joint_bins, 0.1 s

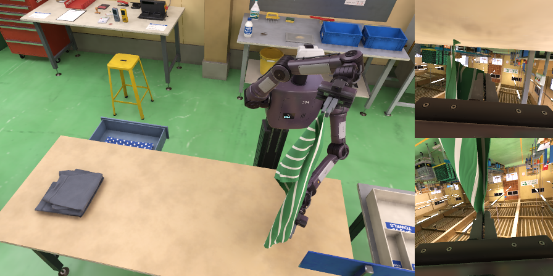R joints 156 -14 -130 40 -84 -2 160, 615 -115 1655, 82 -57 -10, 58 81 9, 2. L joints 31 11 -64 66 17 -9 37, 657 -66 887, 85 -47 -24, 48 87 0, 2. Torso joints 796. Base. Camera 1269 -498 2217, -70 2 -72, 2 100 1

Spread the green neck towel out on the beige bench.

128 129 128 129 128 128 128 0 128 128 128 128 128 128 128 0 128 126 120 127
